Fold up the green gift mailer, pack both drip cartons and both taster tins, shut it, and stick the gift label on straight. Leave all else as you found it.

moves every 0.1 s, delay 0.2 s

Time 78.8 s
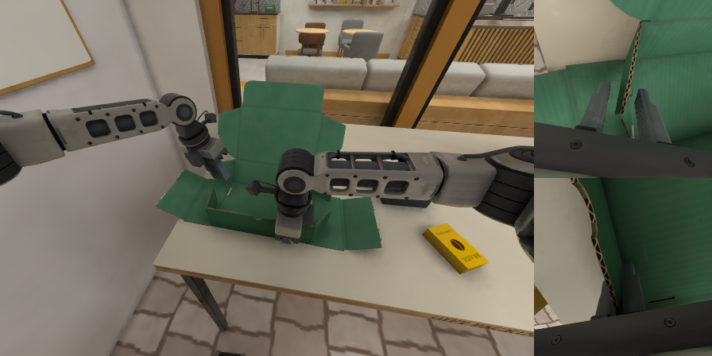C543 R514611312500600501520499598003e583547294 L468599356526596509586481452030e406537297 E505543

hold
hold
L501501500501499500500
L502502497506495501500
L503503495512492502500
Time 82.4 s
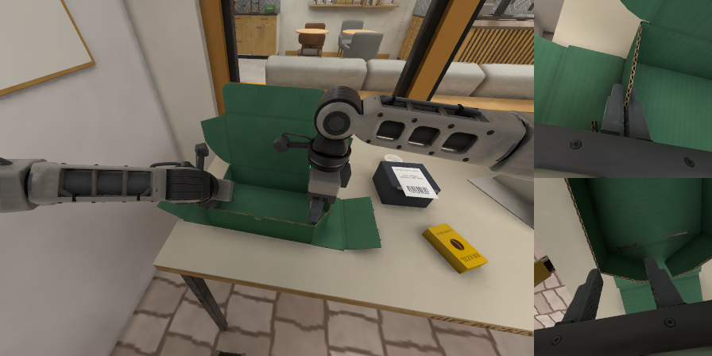C543 R530588319500600500521500598050e596535290 L471605349513573567598500480002e399544291 E505543

R517528513
R496538508500500500518
R472533508
R456522510500500500532
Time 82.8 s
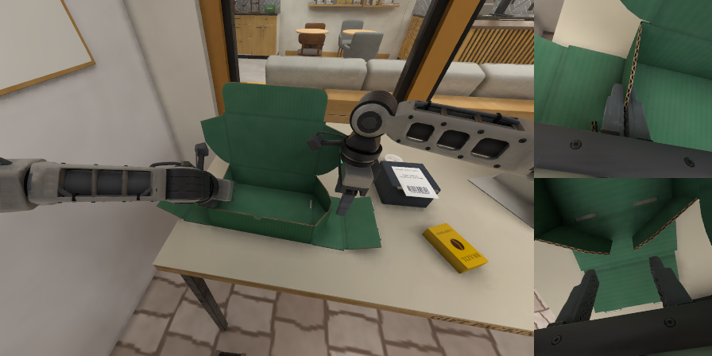C543 R545594327500600500521500598060e603537285 L471605349513573567598500480002e398544291 E505543

R447517512e455508524
R448517512e454506521
R456514509
R473508505
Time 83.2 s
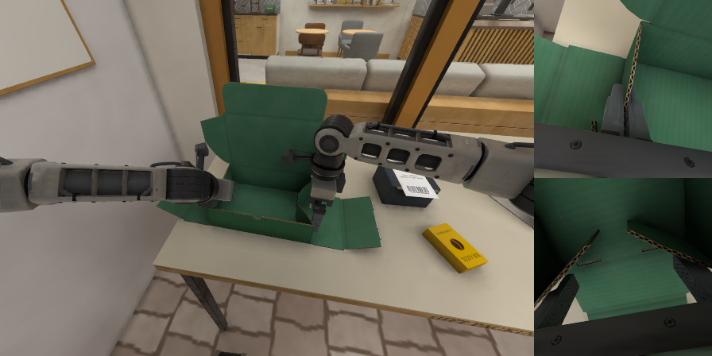C543 R530605331500600500521500598109e590543292 L471605350513574566598500481002e398544291 E505543

R488504502
R499500501500500500471
R517492497
R535483494500500500490
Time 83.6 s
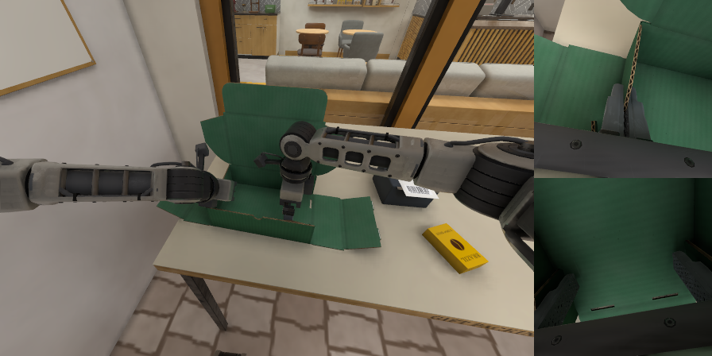C543 R517609333500600501520500598109e578545297 L471605349513574566598500481002e399545291 E505543

R545480492500501500490
R545482492500502501460
R537485493501507502460
R527486496502512504475
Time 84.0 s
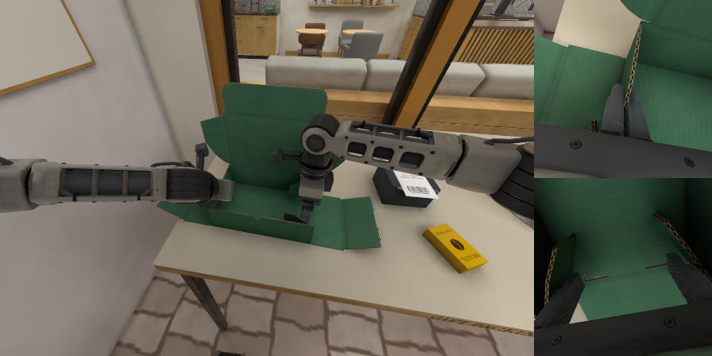C543 R529603330500600501521499598085e590542292 L471605349513574566598500481002e399545291 E505543

R520486498503516505500
R517487498503517505479e521492484
R516487498504517505500
R517487498504518505491
